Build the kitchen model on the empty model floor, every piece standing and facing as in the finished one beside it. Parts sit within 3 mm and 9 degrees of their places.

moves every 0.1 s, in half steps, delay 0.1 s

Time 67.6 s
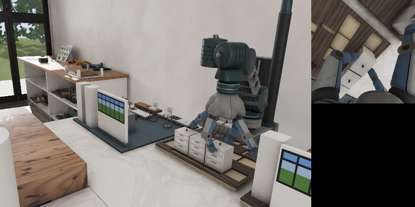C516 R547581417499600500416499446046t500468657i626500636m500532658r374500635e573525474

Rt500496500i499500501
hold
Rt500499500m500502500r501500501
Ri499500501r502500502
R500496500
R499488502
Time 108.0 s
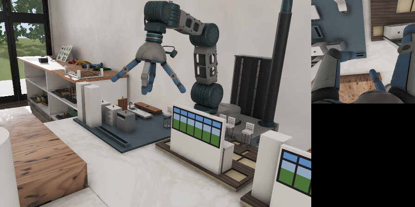C516 R491551463489599490482488402058t500461657i624500638m500539657r376500638e548504518

R436506553505464506500e460508516
R433504550507466505500e449510523
R430502551507466505500e444510531
R427500551507464505500e440514536
R425496550507464505500e443518533
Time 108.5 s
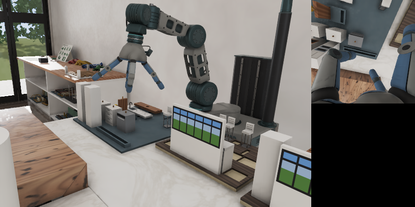C516 R471552478487599492519494402058t500461657i624500638m500539657r376500638e535506524

R425494547505466506500e447520524
R427492544501468508500e455518522
R436492538494474515500e475506539
R446494535488478524500e496496561
R455494532482482529500e518486569
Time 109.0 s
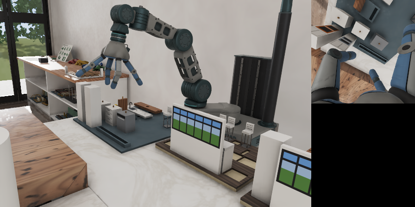C516 R454551489483598490544498410058t500461657i624500638m500539657r376500638e523510533

R462496527479484529500e530482565
R462498522479486529500e533482560
R460498526480486528500e527486556
R456500530484486526500
R455504529488486521500
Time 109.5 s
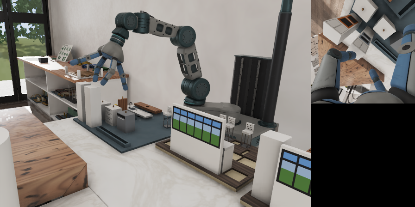C516 R441550497461587469559498419058t500461657i624500638m500539657r376500638e529507549

R463508521492490514500
R475510514497494508500
R489506505
hold
hold
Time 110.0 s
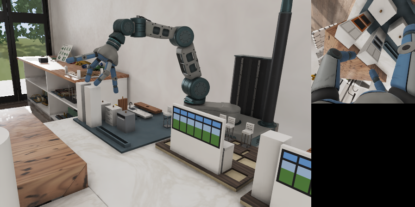C516 R434552501455581463564500423058t500461657i624500638m500539657r376500638e528507554

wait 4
R501502498
hold
hold
hold
R502506501501498498500
R503514500
